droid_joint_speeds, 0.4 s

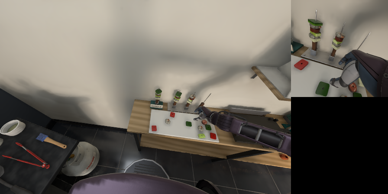R joints 69 73 -107 112 19 -32 102, 460 -263 89, 10 32 -94, 98 -22 2, 30, tips 13 10 104, 12 69 105, 5 37 62, -8 34 55, -18 34 49. Torso joints 775. Base. Head 8 52. Camera 125 7 649, 61 9 -79, 14 -99 0

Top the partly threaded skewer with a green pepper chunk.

[-0.24, 0.05, 0.00, -0.08, -0.32, 0.37, -0.04, 0.62, 0.000, 0.000, 0.000, 0.000, 0.000, 0.000, 0.000, 0.000, 0.000, 0.000, 0.000, 0.000, 0.002, -0.003, 0.002, 0.000, 0.000, 0.000, 0.000, 0.00, 0.00]
